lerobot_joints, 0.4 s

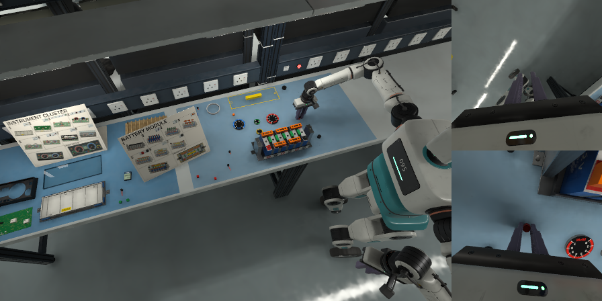R joints 61 87 -84 92 -92 67 -100, 360 -538 766, 0 1 -100, 96 28 0, 21. L joints 105 75 -73 120 110 -114 111, 334 341 1064, 0 0 -100, 88 -48 0, 22. Torso joints 337. Base. Camera 791 388 2004, 3 -48 -87, -100 0 -3
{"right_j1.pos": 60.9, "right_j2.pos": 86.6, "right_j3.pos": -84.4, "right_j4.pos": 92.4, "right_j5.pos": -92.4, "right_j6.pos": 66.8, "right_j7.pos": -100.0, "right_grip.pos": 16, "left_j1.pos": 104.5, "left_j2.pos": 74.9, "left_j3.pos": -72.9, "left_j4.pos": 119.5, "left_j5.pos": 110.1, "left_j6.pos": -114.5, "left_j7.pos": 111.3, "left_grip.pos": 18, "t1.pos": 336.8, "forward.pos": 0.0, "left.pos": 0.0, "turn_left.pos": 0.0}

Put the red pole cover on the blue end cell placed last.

{"right_j1.pos": 63.2, "right_j2.pos": 88.2, "right_j3.pos": -81.6, "right_j4.pos": 94.8, "right_j5.pos": -92.0, "right_j6.pos": 71.9, "right_j7.pos": -99.3, "right_grip.pos": 7, "left_j1.pos": 104.5, "left_j2.pos": 74.9, "left_j3.pos": -73.0, "left_j4.pos": 119.5, "left_j5.pos": 110.1, "left_j6.pos": -114.5, "left_j7.pos": 111.3, "left_grip.pos": 18, "t1.pos": 336.8, "forward.pos": 0.2, "left.pos": 0.0, "turn_left.pos": 0.0}
